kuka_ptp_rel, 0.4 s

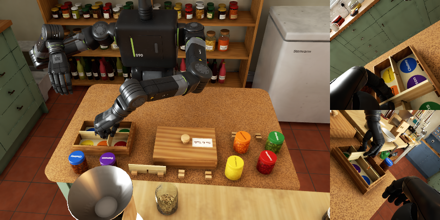R joints 55 66 -11 132 79 -90 27, 420 -271 997, 13 5 -99, 92 38 14, 60, tips 14 9 124, 21 84 125, 4 84 125, -13 85 122, -28 87 109. L joints 93 7 -66 57 93 -74 -32, 603 -66 923, -1 -3 -100, -20 98 -3, 0, tips 19 -39 123, 26 -50 124, 9 -54 123, -10 -43 56, -22 -41 51. Torso joints 190. Base. Camera 1209 225 1590, -75 -10 -66, -11 99 -3

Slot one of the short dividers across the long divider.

R: PTP_REL {A1 0.02, A2 -0.03, A3 -0.05, A4 -0.02, A5 -0.04, A6 -0.01, A7 0.00}
R: GRIP(60.2)
L: PTP_REL {A1 -0.35, A2 0.95, A3 -0.15, A4 2.20, A5 -0.81, A6 0.97, A7 0.63}
L: SET_middle({middle_x -0.7, middle_y -1.6, middle_z 0.7})
